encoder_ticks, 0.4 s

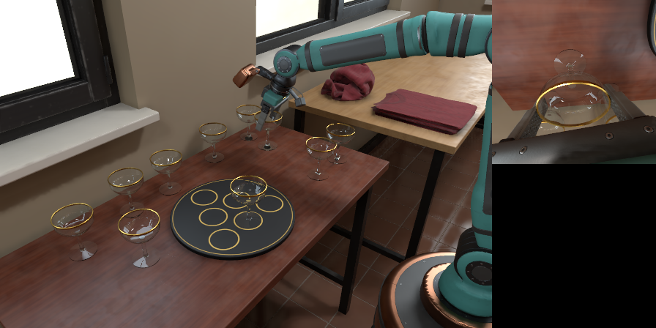R joints -16 4 103 1 52 -4, 739 204 891, 33 11 -94, -34 94 0, 91. Camera -98 1020 1428, 65 -56 -52, -66 -75 -1
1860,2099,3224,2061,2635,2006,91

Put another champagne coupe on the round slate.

1755,2081,3214,2015,2666,2145,84
